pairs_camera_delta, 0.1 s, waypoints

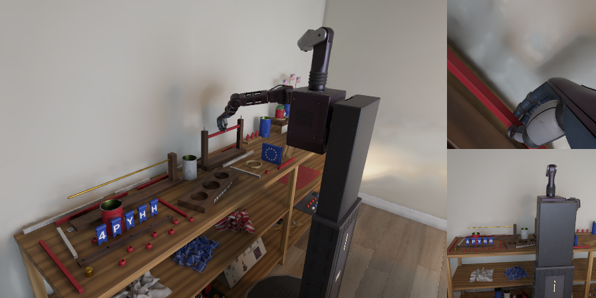R -2 -112 1666, 9 93 36, -81 -14 57, 8, tips 13 28 105, 17 49 105, 3 49 105, -11 50 102, -24 46 92. Base. Camera 701, 3 -93 -37

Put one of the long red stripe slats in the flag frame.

position x=-1 y=+12 z=+5 grip=-8 thumb thumb_x=+0 thumb_y=+4 thumb_z=-1 index index_x=+0 index_y=-2 index_z=-1 middle middle_x=+0 middle_y=-2 middle_z=-1 ring ring_x=+0 ring_y=+0 ring_z=+0 little little_x=+0 little_y=+1 little_z=+0 | base forward=+0 left=+1 turn_left=+0.0
